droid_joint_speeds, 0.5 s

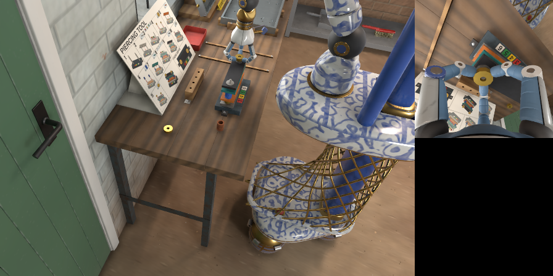R joints 15 26 -3 127 4 27 -119, 404 -109 897, 1 1 -100, -14 99 0, 28, tips 0 -23 132, 19 10 132, -19 11 132. Torso joints 573. Base. Camera 231 1048 1745, 15 -64 -75, -96 -29 5

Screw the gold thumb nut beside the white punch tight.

[-0.47, 0.04, -0.53, 0.02, 0.53, 0.02, 1.63, 0.91, 0.000, 0.005, -0.002, -0.002, -0.002, -0.002, 0.004, -0.002, -0.004, 0.001, 0.000, 0.000, 0.000]
